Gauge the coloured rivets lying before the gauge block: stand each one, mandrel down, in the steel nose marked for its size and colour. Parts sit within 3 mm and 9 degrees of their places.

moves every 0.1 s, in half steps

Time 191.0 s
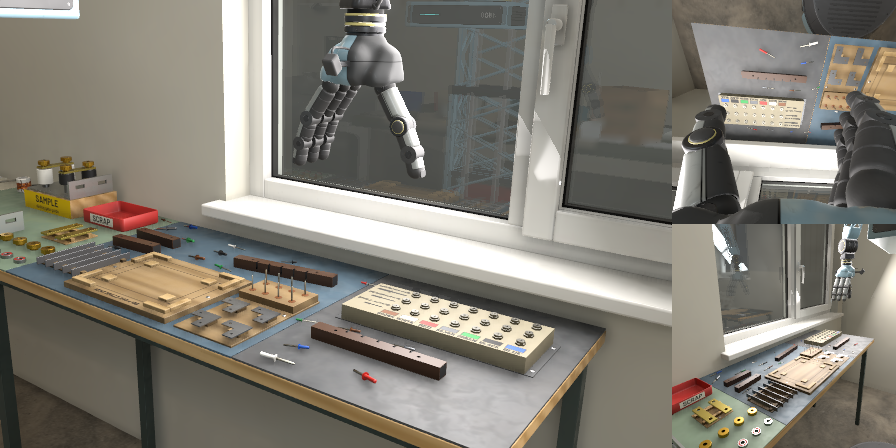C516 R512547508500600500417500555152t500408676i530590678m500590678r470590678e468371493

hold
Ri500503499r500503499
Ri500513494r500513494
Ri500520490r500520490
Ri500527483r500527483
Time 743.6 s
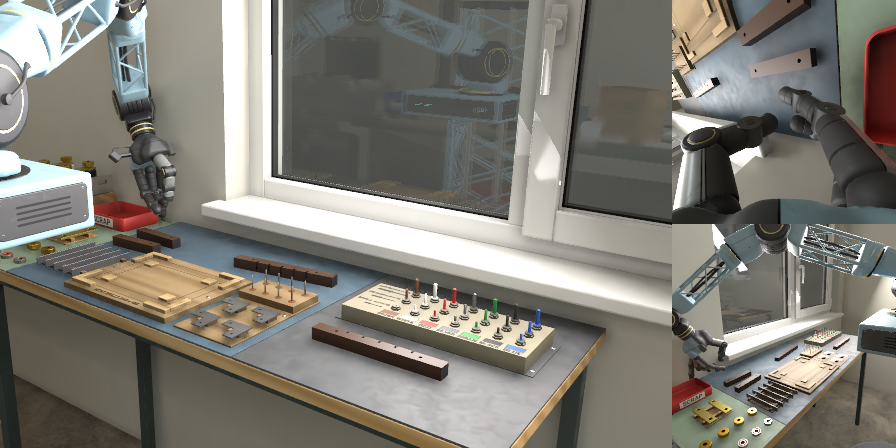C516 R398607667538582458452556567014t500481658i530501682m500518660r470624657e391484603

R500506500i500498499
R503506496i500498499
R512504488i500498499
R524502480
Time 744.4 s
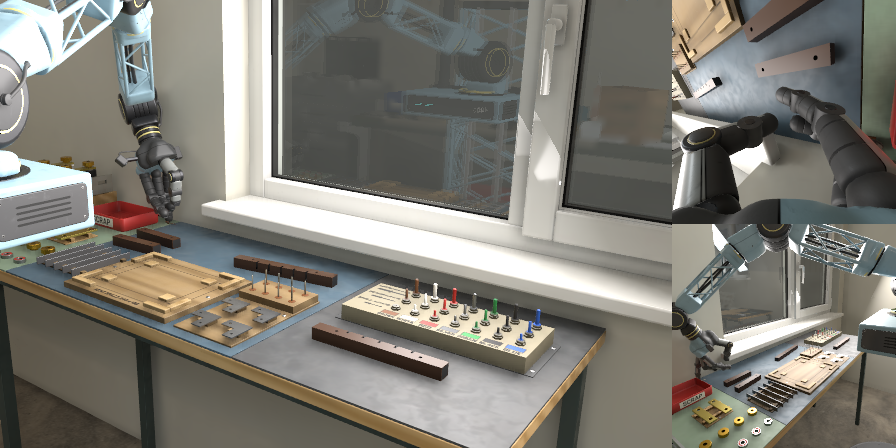C516 R405608662538583458452556568014t500481658i530498679m500518660r470625657e395480601

R525500476i500499499
R524500478i500499499
R524498478i500498499
R525498476i500498499
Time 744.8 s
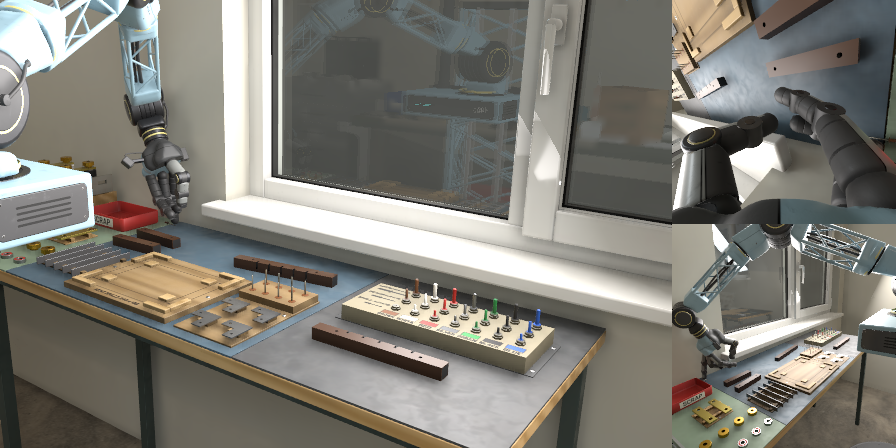C516 R409608657538582458452556568014t500481658i530496678m500518660r470625657e399477599

R525500476
R525500476i500499499
R524498478
R524498478
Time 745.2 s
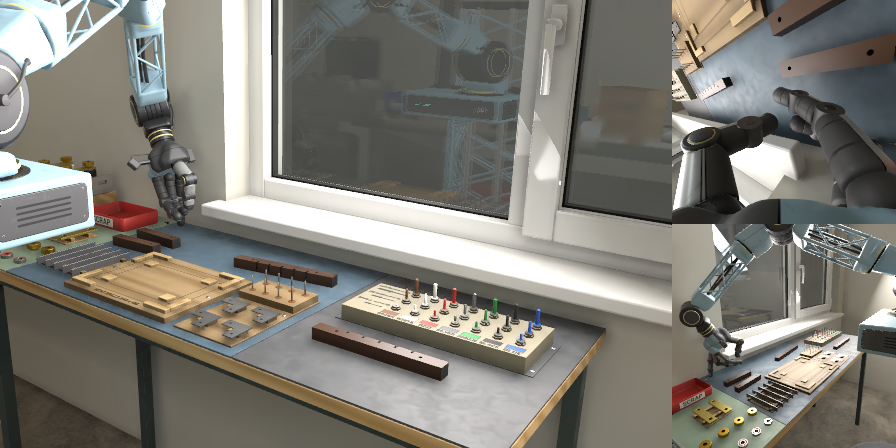C516 R415608652538582458452556568014t500481658i530494677m500518660r470625657e402474596

R524500478i500499499
R525500476
R527498476i500499499
R522498480i500499499
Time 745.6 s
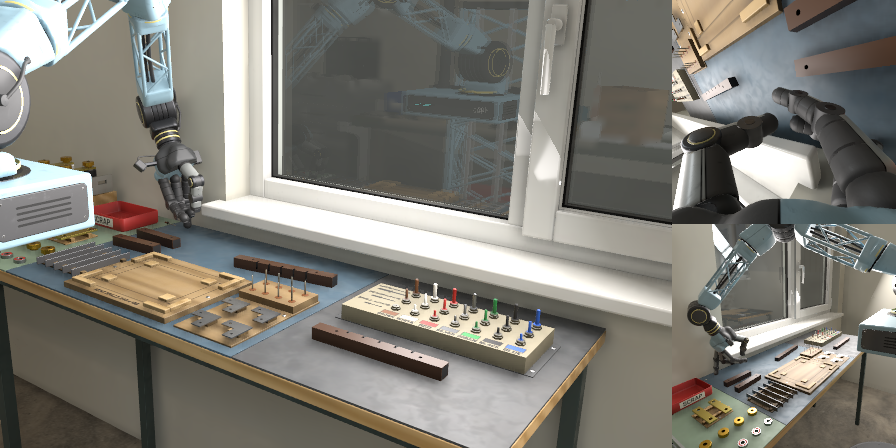C516 R419608648538582458452556568014t500481658i530493676m500518660r470625657e405471594

R512496488i500499499
R503492494i500499499
R501484496i500499499
R505478495i500499499
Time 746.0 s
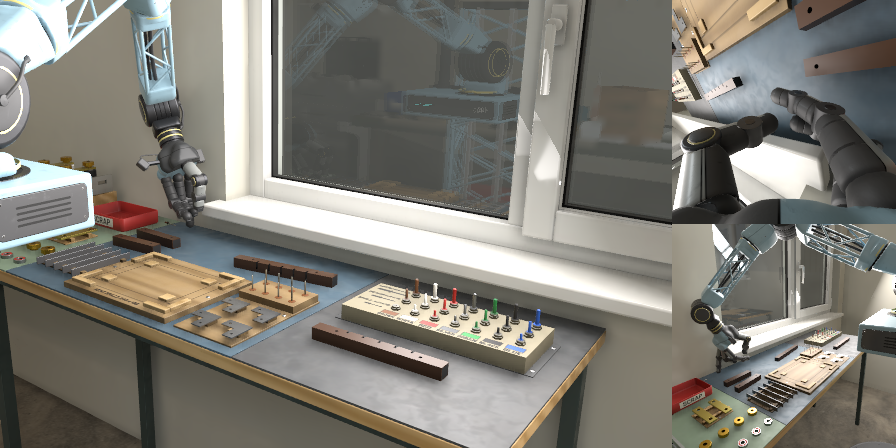C516 R421607646538582458452556568014t500481658i530492675m500518660r470625657e406469593

R514470492i500499499
R522464492i500499499
R528462489i500499499
R526466490i500499499e520480481
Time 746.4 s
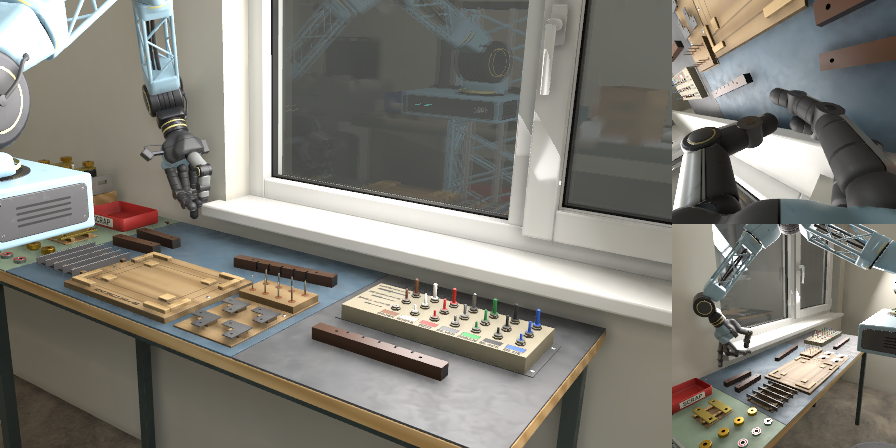C516 R425600644538583458452556568014t500481658i530491674m500518660r470625657e407464590

R515480495i500499499e515488486
Ri500499499e507498495
R500500500i500499499
Ri500499499
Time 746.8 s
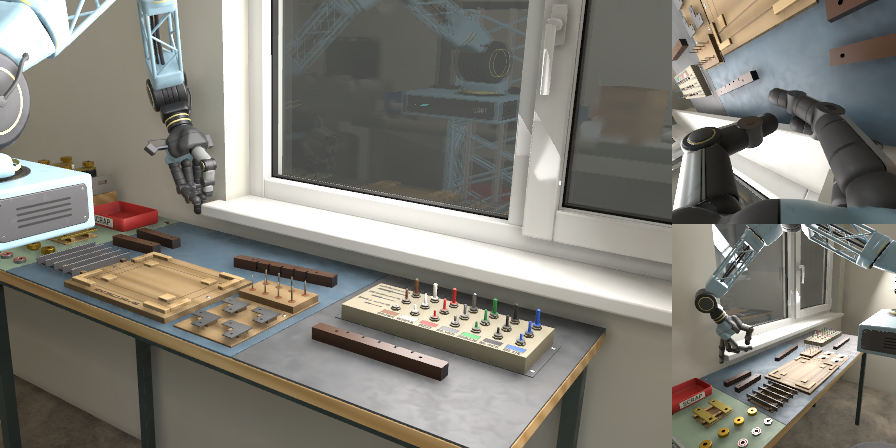C516 R427598644538583458452556568014t500481658i530490672m500518660r470625657e409462588

Ri500499499
R485500514i500499499
R461502536i500499499
R442504553i500499499
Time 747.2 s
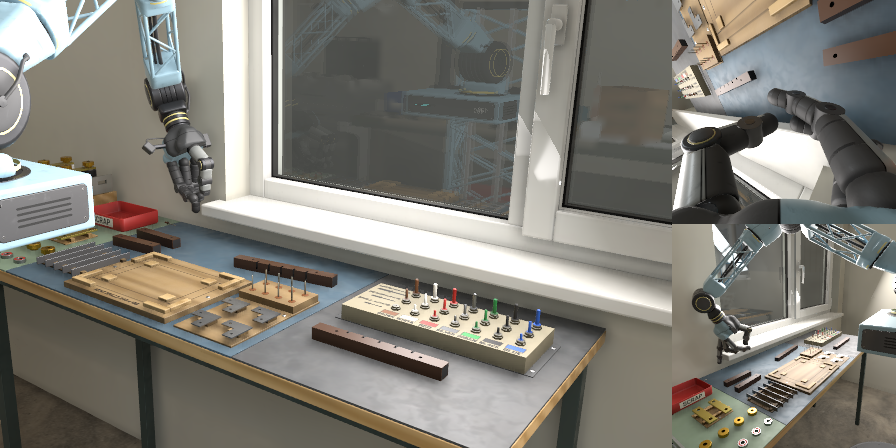C516 R424598647538583458452556568014t500481658i530489671m500518660r470625657e407464590

R437504558i500499499
R437502556
R437502556i500499499
R454504543
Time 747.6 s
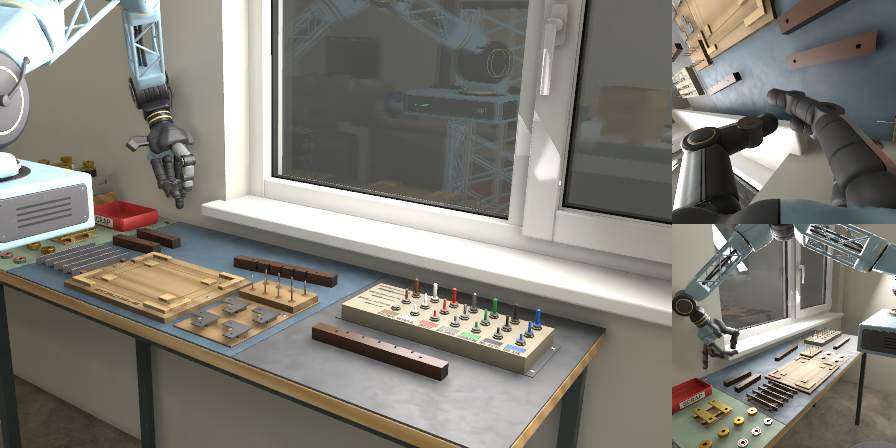C516 R411598658538582458452556568014t500481658i530488670m500518660r470625657e399472596

R478502522i500499499
hold
Ri500499499
R500500498
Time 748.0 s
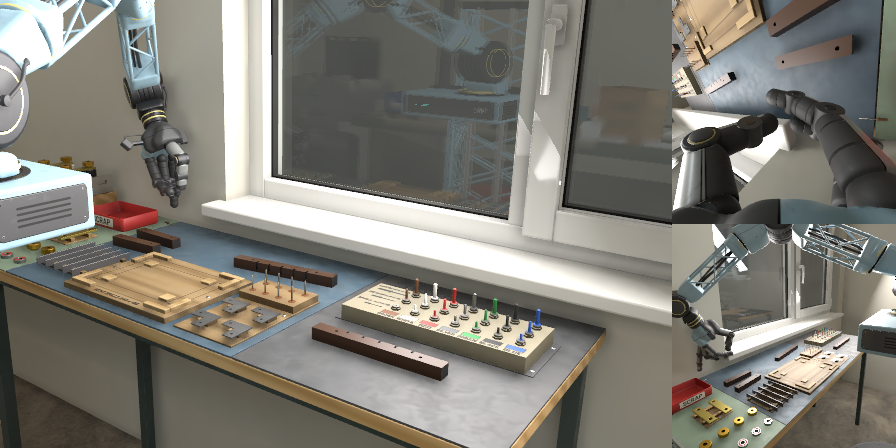C516 R408598661538582458452556568014t500481658i530487670m500518660r470625657e397474597

R498506500i500499499
R496528501
R493550505i500499499
R495548505
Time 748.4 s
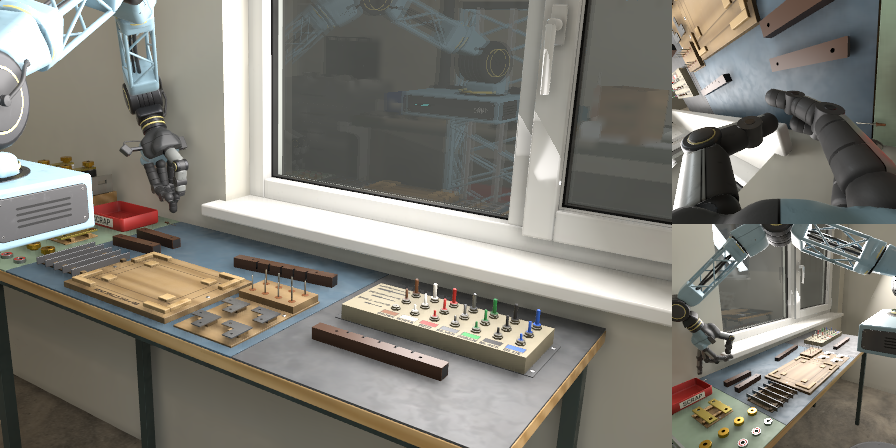C516 R407604661538582458452556567014t500481658i530486669m500518660r470625657e397477599

R497532504
R500516502i500499499
R500512502
R496508497
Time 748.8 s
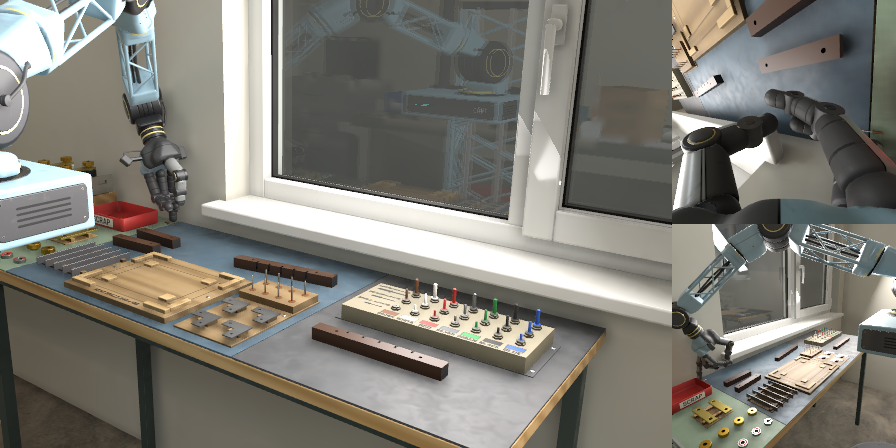C516 R407608662538582458452556568014t500481658i530486668m500518660r470625657e396481601

R494502489i500500499
R489498484
R489498484i500500499e505488495
R487500481i500499499
